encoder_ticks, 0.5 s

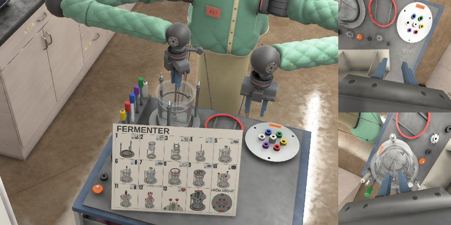R joints 102 43 -92 125 -80 90 -52, 604 -99 228, 0 0 -100, 73 68 0, 20. L joints 110 47 -98 106 104 -92 56, 753 205 291, 0 0 -100, 3 100 0, 40. Torso joints 714. Base. Camera 1897 184 1304, -71 -17 -68, -25 97 2
3203,2542,1005,3469,1137,3075,1459,20,3296,2578,929,3250,3231,1002,2690,40,714,0,0,2048

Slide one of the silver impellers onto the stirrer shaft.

3249,2542,1030,3440,1196,3109,1439,20,3254,2548,918,3246,3224,1017,2625,45,714,0,0,2048
